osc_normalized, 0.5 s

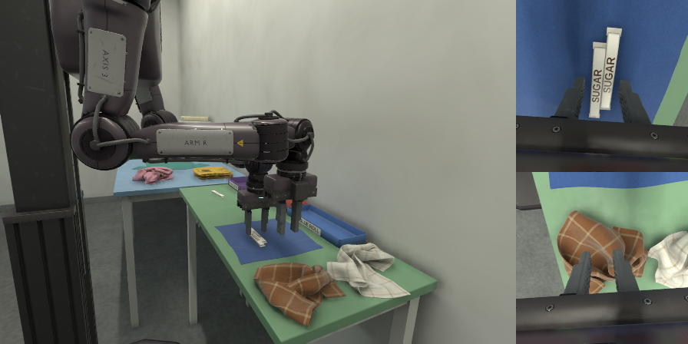R 371 -252 122, 0 0 -100, 100 -1 0, 25. L 391 -51 30, 0 0 -100, -100 0 0, 40. Base. Camera 58 -721 365, 43 88 -21, 90 -44 3

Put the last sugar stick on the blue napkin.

[0.000, 0.000, 0.000, 0.000, 0.000, 0.000, 0.54, 0.010, 0.201, 0.139, 0.001, 0.001, 0.036, 0.32, 0.000, 0.000, 0.000]
